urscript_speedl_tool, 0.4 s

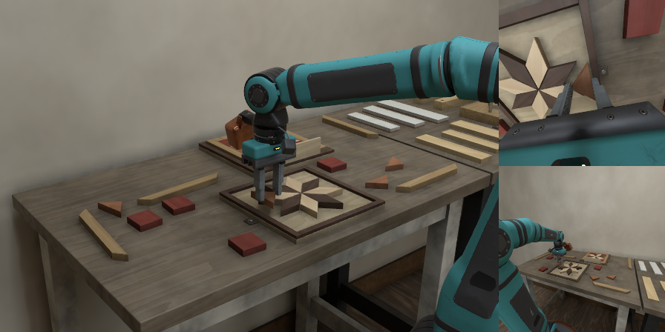R 42 557 1205, 0 100 0, -79 0 -61, 37. Base. Camera 615, 0 38 92, 100 0 0

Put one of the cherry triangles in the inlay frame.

speedl(in_tool([0.000, 0.003, 0.045, 0.00, 0.00, 0.00]), a=5)
rq_move(192)
set_base([0.000, 0.000, 0.000])
